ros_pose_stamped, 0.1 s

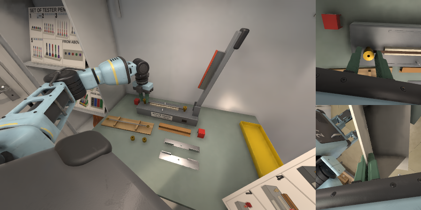R 353 -311 281, -41 28 -87, 72 -49 -50, 3. L 554 439 89, 1 -1 -100, 16 -99 2, 29. Base. Head 37 39. Camera 174 51 483, 62 46 -63, 60 -80 0
right_pose: {position: {x: 0.3526, y: -0.3113, z: 0.2812}, orientation: {x: -0.854, y: -0.452, z: 0.121, w: 0.228}}
right_gripper: {position: 0.0027}
left_pose: {position: {x: 0.5541, y: 0.4390, z: 0.0886}, orientation: {x: 0.997, y: 0.078, z: 0.006, w: 0.008}}
left_gripper: {position: 0.0294}
base: {forward: 0.0000, left: 0.0000, turn_left: 0.000}
head: {pan: 0.641, tilt: 0.681}

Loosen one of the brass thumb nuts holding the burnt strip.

right_pose: {position: {x: 0.3525, y: -0.3113, z: 0.2820}, orientation: {x: -0.853, y: -0.452, z: 0.123, w: 0.230}}
right_gripper: {position: 0.0003}
left_pose: {position: {x: 0.5540, y: 0.4391, z: 0.0887}, orientation: {x: 0.997, y: 0.078, z: 0.006, w: 0.008}}
left_gripper: {position: 0.0003}
base: {forward: -0.0002, left: 0.0000, turn_left: 0.000}
head: {pan: 0.640, tilt: 0.680}
